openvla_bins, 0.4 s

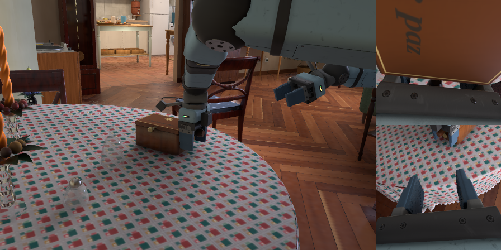R 280 -83 941, -90 41 -13, -28 -33 90, 52. L 16 46 931, -4 95 32, 48 -27 84, 68. Camera 1142, 4 -94 -33

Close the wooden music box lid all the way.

128 128 128 128 128 128 141 129 122 126 128 129 128 165
